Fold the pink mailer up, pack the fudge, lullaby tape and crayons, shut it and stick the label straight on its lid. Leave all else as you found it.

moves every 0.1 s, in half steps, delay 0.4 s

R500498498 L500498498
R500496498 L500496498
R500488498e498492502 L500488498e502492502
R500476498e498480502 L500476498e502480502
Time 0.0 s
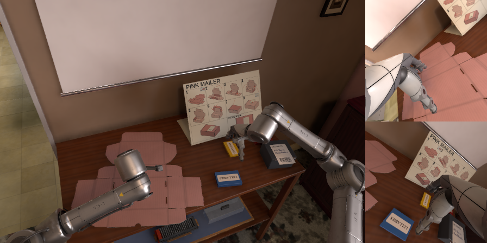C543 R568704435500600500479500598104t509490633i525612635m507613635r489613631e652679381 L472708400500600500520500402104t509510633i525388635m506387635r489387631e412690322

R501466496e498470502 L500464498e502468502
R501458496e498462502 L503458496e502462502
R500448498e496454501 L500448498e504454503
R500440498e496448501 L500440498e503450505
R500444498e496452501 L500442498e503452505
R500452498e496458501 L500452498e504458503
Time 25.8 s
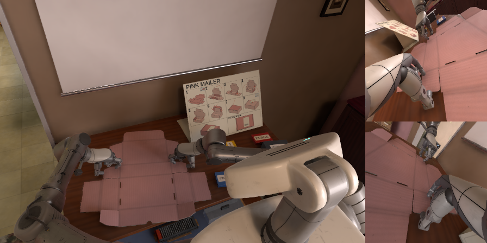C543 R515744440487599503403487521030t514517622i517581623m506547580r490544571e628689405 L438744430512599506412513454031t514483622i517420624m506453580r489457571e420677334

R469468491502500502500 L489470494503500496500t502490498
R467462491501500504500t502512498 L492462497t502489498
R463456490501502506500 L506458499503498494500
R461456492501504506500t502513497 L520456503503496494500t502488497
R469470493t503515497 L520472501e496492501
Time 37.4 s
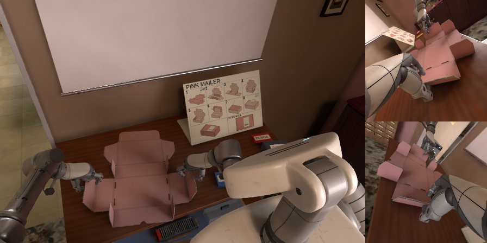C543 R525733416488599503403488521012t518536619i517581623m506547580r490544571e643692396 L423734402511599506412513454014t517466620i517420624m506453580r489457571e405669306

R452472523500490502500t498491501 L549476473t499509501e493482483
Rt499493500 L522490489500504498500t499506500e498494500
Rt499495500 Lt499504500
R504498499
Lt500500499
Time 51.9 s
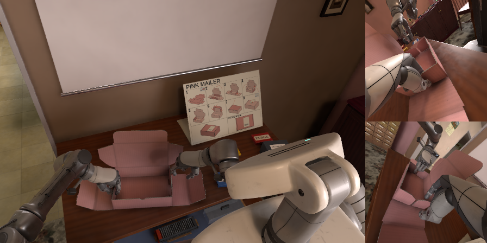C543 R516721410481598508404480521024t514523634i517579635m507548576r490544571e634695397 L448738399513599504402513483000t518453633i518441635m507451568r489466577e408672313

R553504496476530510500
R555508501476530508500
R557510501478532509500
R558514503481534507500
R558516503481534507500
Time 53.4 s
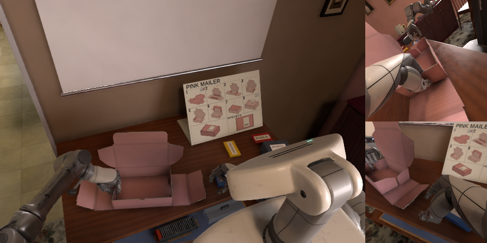C543 R549735407451585480461499592025t514522634i516579635m507547580r490544571e659711351 L449738399513599505402513484000t518452633i517440636m507451568r489464585e408672313

hold
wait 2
R498500502
R496502501
hold
hold
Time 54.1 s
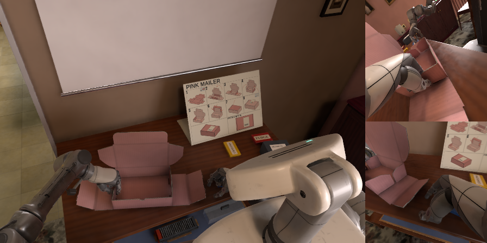C543 R548740407450584479466503594025t514522634i516579635m507547580r490544571e655716346 L449738399513599505402513484000t518452633i517440636m507451568r489464585e408672313

hold
R454500499
R411496498500498500500
R399480498504492499500
R415462496510484500500
R438454496516478503500 Lr500499503
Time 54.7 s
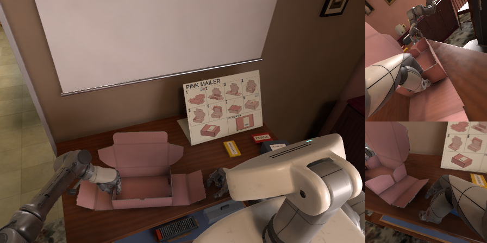C543 R548740407450584479466503594025t514522634i516579635m507547580r490544571e654716346 L449738399513599505402513484000t518452633i517440636m507451568r489464585e408672313

R456452495521472505500 Li503518493
R464458494523468506500e504480551
R464466494524468504500i501501501e505476554
R462474494524468504500i501501501 Li504520492
R461480494526468502500
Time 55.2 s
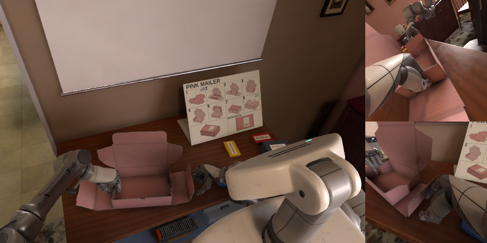C543 R529735407451585479459499591024t514522634i516578635m507547580r490544571e638721357 L448738400513599505402513484000t518452633i517439636m507451568r489464586e408672313

R462486494524468500500i501502501
R462490496523468498500
R464492496523468496500
R466494499524468492500
R466496499522468489500
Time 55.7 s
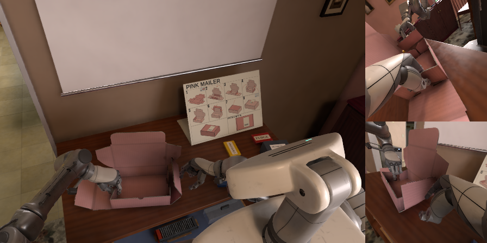C543 R519725407454588487436477573024t514522634i516579635m507547580r490544571e638716369 L449739400513599504402513484000t519449632i520436637m507451568r489463588e408672314

R466500499520468487500i500501500
R466506499519468485500
R464510498517468484500i500504500
R465518500513468482500i500505500
R469524501509468479500i500505500
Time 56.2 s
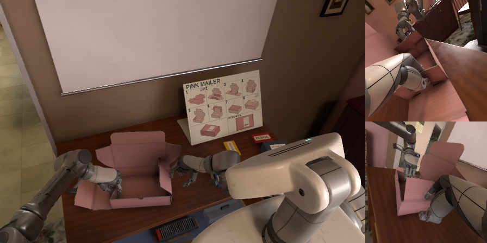C543 R510723406462592494417469547024t514522634i517578636m507547580r490544571e634708384 L449739400513599504402513484000t519448632i520435637m507452568r489463588e408673313

R477534504509468481500
R483538505507468483500
R491526503504480490500
R498510502501492496500
Ri500499501
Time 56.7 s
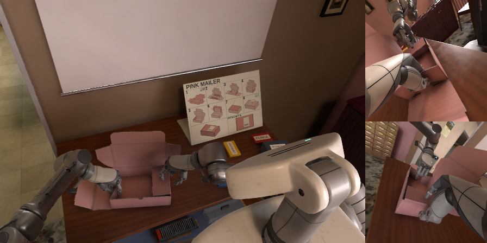C543 R502726407477597498404478517025t514522634i516580635m507547580r490544571e625696400 L449739400513599504402513484000t519448632i520435637m507452568r489463588e408673314

Ri500498501
R500500500500500502500t500501500i500501500
R501506504502496511500t501504501 L501512494r500500501
R505510509504492515500 L501510494r500499502
R501512508502494498500t501503500 L501508494
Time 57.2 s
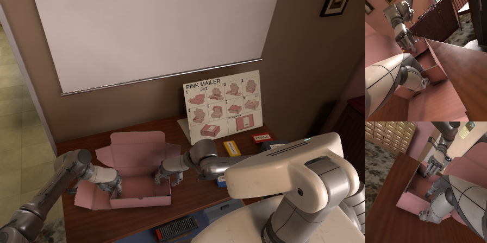C543 R500732408485599499401485502026t514522634i516582635m507547580r490544571e620690406 L449739400513599504402514484000t519448632i520435637m507452568r489463588e408672313

R495512503502498476500t501505500
R492510499501500466500 Li500514495
R496508497501500470500t500503499i500495499
R500504500501500482500t500506498i501491499m500500499r500500498
Rt500508498i501490499m500500497r500500497
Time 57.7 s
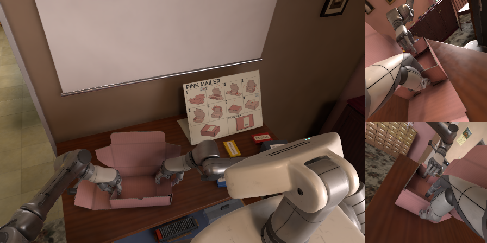C543 R500733409480598500402480498024t514526634i517584635m507547580r490544571e622690406 L448739400513599503402513484000t519447632i520435637m507452568r489463589e408672313

R502500498t500507498r500500497 Lr500500501
R502498498500500500500t500508498i501492499m500500497r500500497 Li500510497
Rt500509498i501491499m500500497 Lr500499502
Rt500510498i501491499m500500497r500501498 Li500511497
Rt500512497i500491498 Li500512497
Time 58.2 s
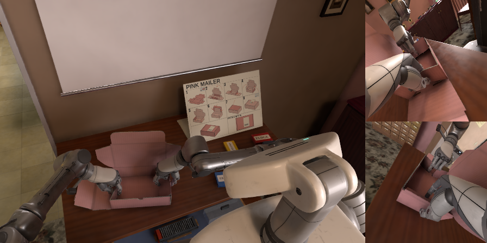C543 R500735409501600500400501498018t515530633i517580635m507547579r490544569e613685411 L448739400513599503402513484000t519446631i520432637m507451568r489462590e408672313

Rt500514497i500491498m500500498
Rt501516496i501490498r499500499
Rt501517495i501490498m500499498
Rt501519495i501490498m500499498r500500498
Rt501520494i501489497
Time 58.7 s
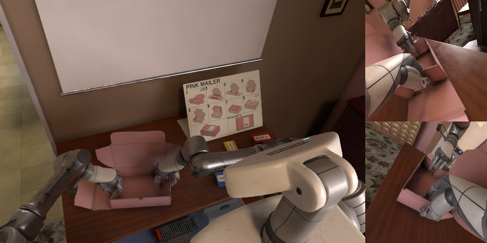C543 R500735409501600500400501498014t515531633i517575635m507548575r490544566e613684411 L448739400513599503402513484000t520445631i520431637m507451568r489461591e408672313

Rt501521493i501488497m500499498r500501499
Rt501522493i502487497m500499497r500501499
Rt501523492i502487496m500500497
Rt501525492i502486496r500500499
Rt502526491i502485495m500499498
R500500498t502526490i502484495r500500499
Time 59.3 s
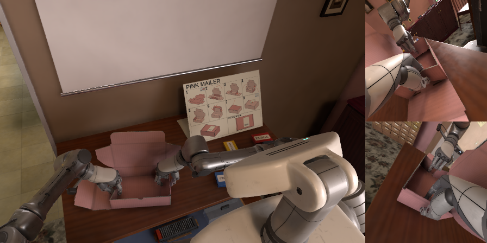C543 R500735409501600500400501498011t516533634i517571634m507549573r489545563e612684411 L448739400513599503402513484000t520445631i520431637m507451568r489461592e408672313

Rt501527489i502483494m500499498r500501499
R502502498500500512500t502528489r500501499
R506502499499500528500t502528489i503483494r500501499
R511504498498500538500t502527490
R512508498498500540500t502528489r500500499 L505508497r500500501
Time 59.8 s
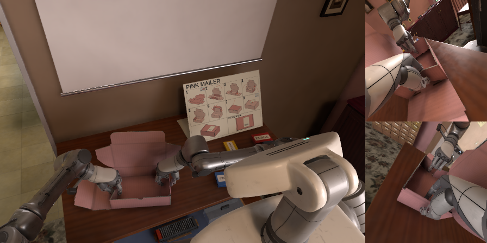C543 R500735409501600500400501498010t516533634i517570634m507549570r489546562e612684411 L448739400513599503402513484000t520445631i520431637m507451568r489461592e408672313

R512512498497502542500t502528489m500499500 Li500510498r500499501
R514514498497502542500t501529489i501486495 Lr500499501
R512516500497500528500t503526490i502483493 Lr500499501
R506518499499500508500t502525490
Rt502525490i502482493
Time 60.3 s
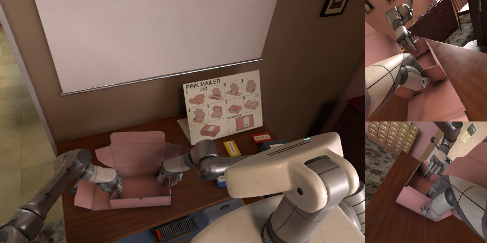C543 R500734409480598500402480497008t516534634i518567634m507550568r489547561e623690405 L448739400513599502402513484000t520444631i520431637m507451568r489461592e408672314

Rt502525490
Rt502525490
Rt502525491
Rt503525491
Rt503525490
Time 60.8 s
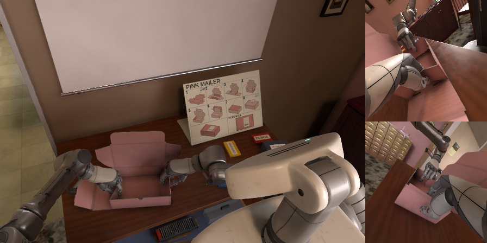C543 R501734409463593501407463497008t516535633i518567634m507551567r489547560e630695399 L448739399513599503402513484000t520444630i521430638m507451568r489460593e408672314

Rt503525490
Rt503525490
Rt503525491
R504520499498502498500t503525491
R506522499499502494500t503525490
R506526499498502489500t503525490
R506528499498502488500t502524491
R506530499498502488500t502524491
R506532499498500488500t502524491
R506534499496500487500t502524491
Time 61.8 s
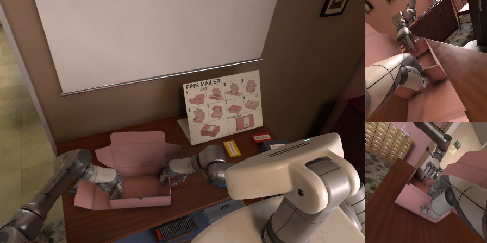C543 R501734409465594501406465497007t516536633i517568634m507551567r489547560e629695400 L448739399513599503402513484000t520444630i521430638m507451568r489460593e408672314

R506536499496502485500t502523491
R506538499498502486500t502523491i503484494
R506542499498502488500t502523491
R508542499495502491500t502523491
Rt502523491
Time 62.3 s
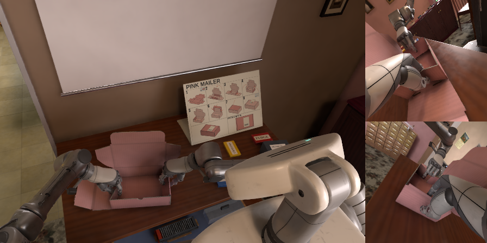C543 R501734409476597501403476497005t516537633i517566633m507550565r489547560e625692404 L448739399513599503402513484000t520444630i521430638m507451568r489460593e408672314

R508536499t502523491 Lr500500501
R508528499t502523491
R508520499t502523491 Lr500499501
R508512499t502523491 Lr500499501
R508510499t503526490i502483494
